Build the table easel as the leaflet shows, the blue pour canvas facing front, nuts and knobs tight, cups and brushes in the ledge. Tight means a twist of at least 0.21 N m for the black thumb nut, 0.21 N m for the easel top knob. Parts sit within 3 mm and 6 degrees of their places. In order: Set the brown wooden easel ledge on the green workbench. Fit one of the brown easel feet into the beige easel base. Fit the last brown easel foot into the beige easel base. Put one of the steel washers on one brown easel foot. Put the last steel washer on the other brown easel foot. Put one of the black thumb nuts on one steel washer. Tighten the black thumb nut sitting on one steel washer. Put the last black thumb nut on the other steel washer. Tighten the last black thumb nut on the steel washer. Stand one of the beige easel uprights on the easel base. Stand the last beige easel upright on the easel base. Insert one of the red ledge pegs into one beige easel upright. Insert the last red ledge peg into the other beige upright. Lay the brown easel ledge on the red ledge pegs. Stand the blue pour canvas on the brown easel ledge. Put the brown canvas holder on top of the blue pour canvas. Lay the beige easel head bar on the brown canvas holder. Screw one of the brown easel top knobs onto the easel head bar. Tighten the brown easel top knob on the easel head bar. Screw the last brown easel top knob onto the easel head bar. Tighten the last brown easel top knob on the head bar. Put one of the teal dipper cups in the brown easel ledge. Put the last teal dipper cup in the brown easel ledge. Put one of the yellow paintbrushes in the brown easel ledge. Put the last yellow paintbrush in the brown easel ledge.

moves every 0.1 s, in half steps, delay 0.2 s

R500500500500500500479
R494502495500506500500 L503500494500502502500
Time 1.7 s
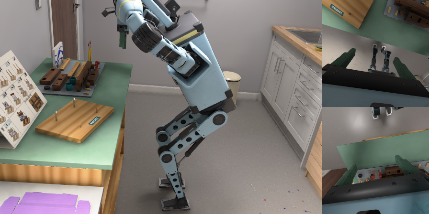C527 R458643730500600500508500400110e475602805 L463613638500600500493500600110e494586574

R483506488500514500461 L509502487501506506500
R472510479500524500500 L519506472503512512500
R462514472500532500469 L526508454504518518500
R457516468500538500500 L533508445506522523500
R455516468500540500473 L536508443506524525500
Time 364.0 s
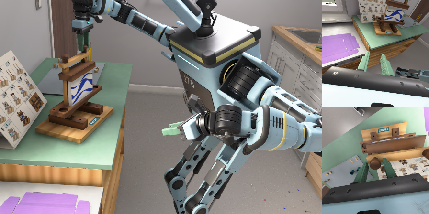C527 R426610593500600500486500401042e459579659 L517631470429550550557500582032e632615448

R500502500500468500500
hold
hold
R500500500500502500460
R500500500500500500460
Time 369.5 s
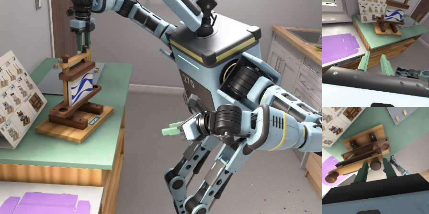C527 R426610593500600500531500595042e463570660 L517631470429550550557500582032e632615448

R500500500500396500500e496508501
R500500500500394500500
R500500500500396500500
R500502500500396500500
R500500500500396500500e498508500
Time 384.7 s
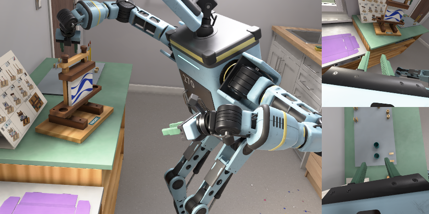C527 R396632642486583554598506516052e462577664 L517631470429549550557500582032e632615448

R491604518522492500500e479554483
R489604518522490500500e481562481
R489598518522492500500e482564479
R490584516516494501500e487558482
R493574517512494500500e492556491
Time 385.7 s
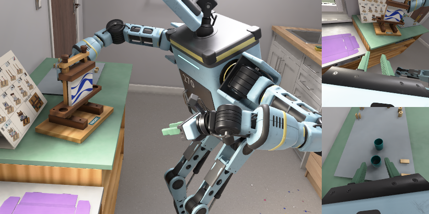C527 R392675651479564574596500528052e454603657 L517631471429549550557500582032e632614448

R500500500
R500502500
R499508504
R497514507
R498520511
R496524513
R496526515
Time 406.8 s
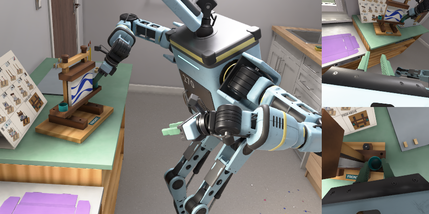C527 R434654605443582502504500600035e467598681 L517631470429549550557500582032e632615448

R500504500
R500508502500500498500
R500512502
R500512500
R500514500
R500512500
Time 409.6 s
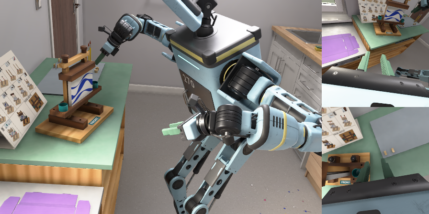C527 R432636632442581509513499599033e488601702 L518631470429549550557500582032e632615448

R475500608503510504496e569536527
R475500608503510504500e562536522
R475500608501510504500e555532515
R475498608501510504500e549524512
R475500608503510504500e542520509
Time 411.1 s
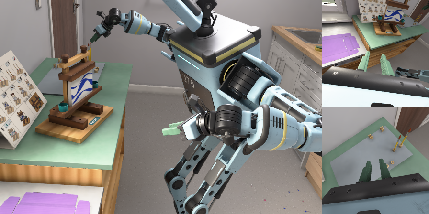C527 R411634719439575527539499592024e519616713 L517631470429549550557500582032e632615448

R481550592503510504500e483498497
R480556585501510504500e477494496
R481554568501508506500e477496496
R482550552
R483538529502502502500
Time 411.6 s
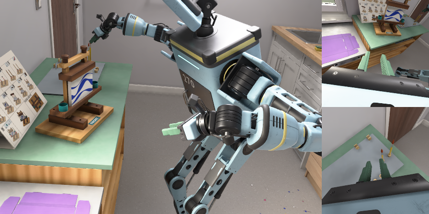C527 R404645745439572533547500589024e514615713 L517631470429549550557500582032e632615448

R486528513
R492516501
R498506500
hold
hold
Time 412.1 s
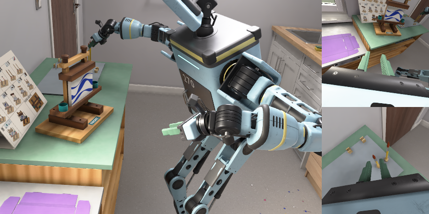C527 R401654753438571535549499587024e509614711 L517631470429549550557500582032e632615448

R496508501498500500500
R492516501
R488522504
R487526506500500502500
R487526508
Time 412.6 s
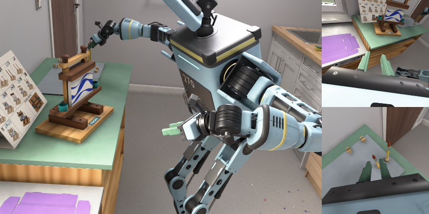C527 R399656753438571534549500587024e508614711 L517631470429549550557500582032e632615448

R489526508
R491522506
R491516506
R494510503
hold
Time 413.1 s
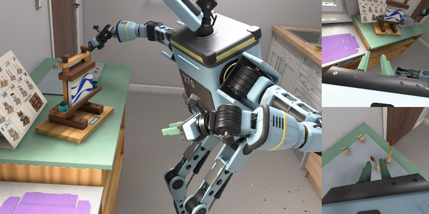C527 R396663755438570534549501587024e503612709 L517631470429549550557500582032e632615448

hold
R502500502500500500495
hold
R500500500500500500495
hold
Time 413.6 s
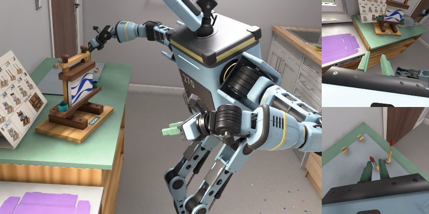C527 R396664755438570534549501587019e502611709 L517631470429549550557500582032e632615448

R500500500500500500495
R500500500
R500500500500500500497
hold
hold
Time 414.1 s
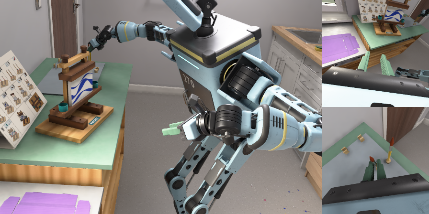C527 R396664755438570534549501587008e502611709 L517631470429549550557500582032e632615448

hold
R500486500500500500497
R500472500
R500460500
R500448500
R500434498
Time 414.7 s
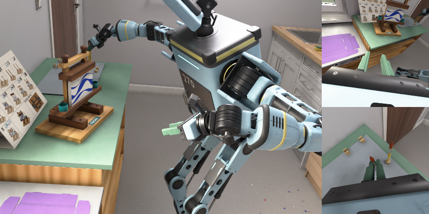C527 R396660755438570534549501587008e502611709 L517631470429549550557500582032e632615448

R499426496
R499410492
R499398492e491492497
R498390490e483490495
R499390492e476484492
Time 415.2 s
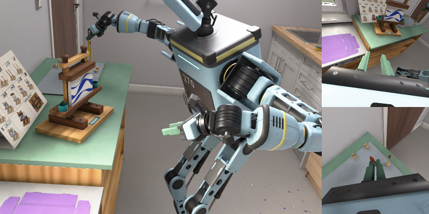C527 R396640754438570534548501587008e504610710 L517631470429549550557500582032e632615448

R500392488
R499396482
R500402464
R500418441
R500444417
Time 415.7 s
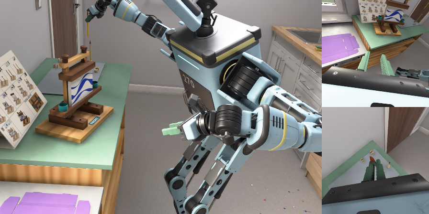C527 R396611750437570534548501588008e498605708 L517631470429549550557500582032e632615448

R499470399500502498500
R502490392500502498500
R502500390
R502504390
R502502388
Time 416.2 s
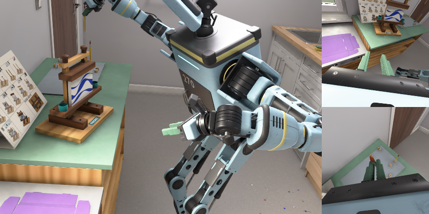C527 R398600725438570535549500587008e497603707 L517631470429549550557500582032e632615448

R502502388500500500500
R500502389
R500504389
R502502390498500498500
R502502390498502498500
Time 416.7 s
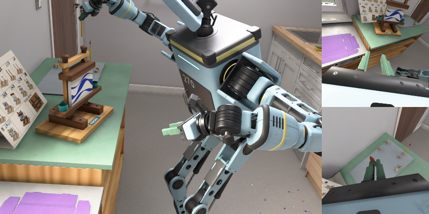C527 R399600695438570535550500587008e494602706 L517631470429549550557500582032e632615448

R502500388e458474468
R502500390e460472468
R502500390500500500500e457466463
R502502392e452466455
R502498392e451466449
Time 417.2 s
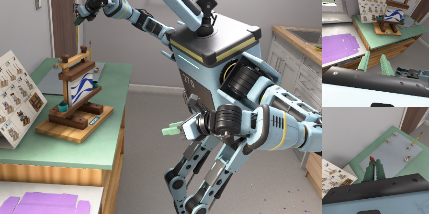C527 R400601666439570536551501586008e484596699 L517631470429550550557500582032e632614448

R502500390500500500500
R502500390500502500500
R502500390
R502500390
R502502390e460462421
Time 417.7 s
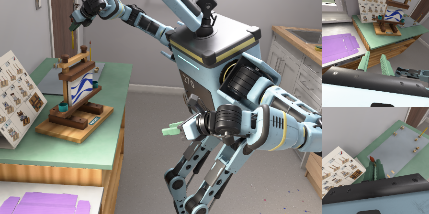C527 R401601637439570536552501586008e471587684 L517631470429550550557500582032e632615448

R502500388e470448418
R502498390e478444415
R502498390e481450408
R502500392500502500500e486454403
R502500390e489464400
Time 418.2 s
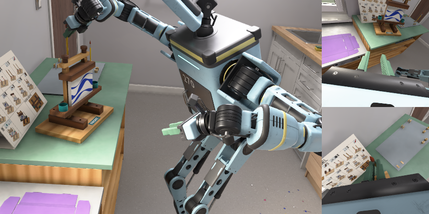C527 R403601607439570536552500586008e462576662 L517631470429549550557500582032e632615448

R502500390e491478400
R502500392e495486395
R500500392e506478390
R502500390498500500500e510488389
R502500388498500502500e513500386
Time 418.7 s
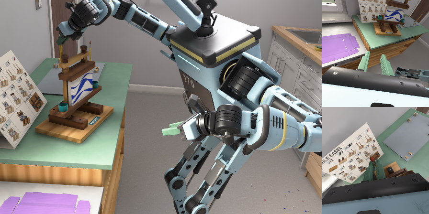C527 R404602578440571537553500585008e459568635 L517631470429550550557500582032e632615448

R502510390
R500528403500500502500
R500556417
R501582443
R500596465
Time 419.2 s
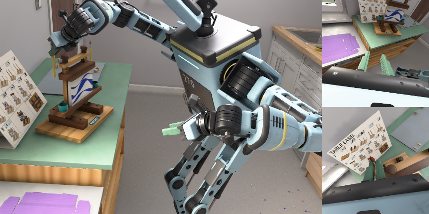C527 R405606549440571537553500585008e463569605 L518631470429550550557500582032e632614448

R499596480
R500582488
R499560494
R500538498
R500518500
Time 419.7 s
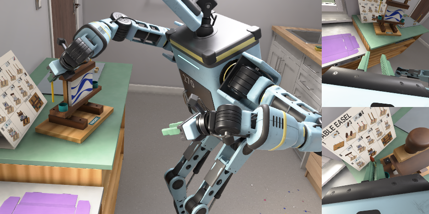C527 R405630542440570537553501585008e462582596 L517631470429550550557500582032e632615448

R500506500
hold
hold
R500504500
R500508500
R500512502502500500500
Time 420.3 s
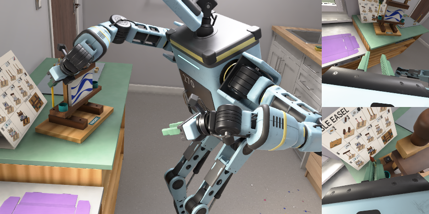C527 R405633542440571537553501585008e462585595 L517631470429549550557500582032e632615448

R502510502
R502506500
R500502500
hold
hold
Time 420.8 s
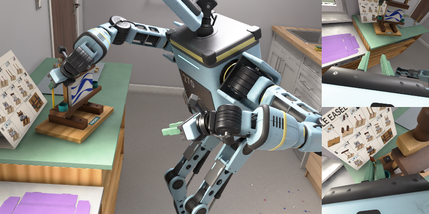C527 R406635542440570538553500585008e462586595 L517631470429549550557500582032e632615448

R500504500
R500508500
R500510500
R500510500
R500510500
R502512500
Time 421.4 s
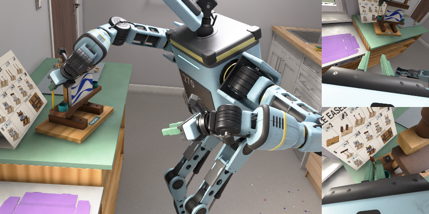C527 R406637542440570538553500585008e461587595 L517631470429549550557500582032e632615448

R502512500
R500510500
R500506500
hold
hold
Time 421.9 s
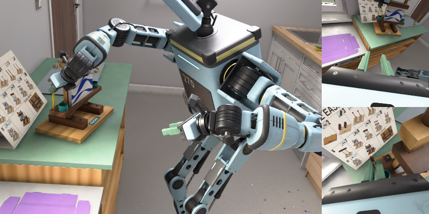C527 R406640542440570538553500585008e461588595 L517631470429549550557500582032e632615448

R500500500500500500505
hold
hold
hold
hold
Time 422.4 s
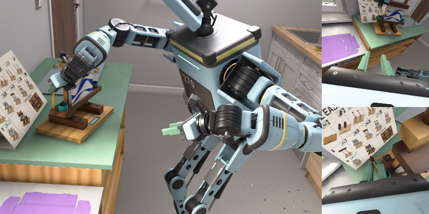C527 R406640542440570538553500585013e461588595 L517631470429549550557500582032e632615448

hold
R500500500500500500508
hold
hold
hold
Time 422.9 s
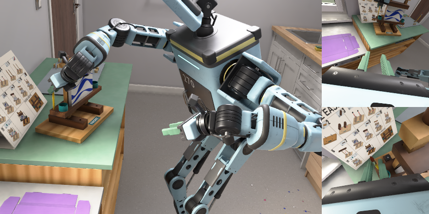C527 R406640542440570538553500585021e461588595 L517631470429549550557500582032e632615448

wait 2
R509490494
R516480489
R524468484
R526458484502500500500
R518436487508494497500
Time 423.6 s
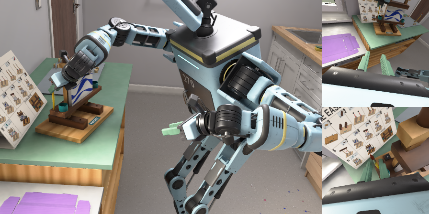C527 R408638541440570537553500585021e462587594 L517631470429549550557500582032e632615448

R507416495513488492503
R502400500516484489500
R500394502518482489500
R501390506520480488500
R501392518522478488500
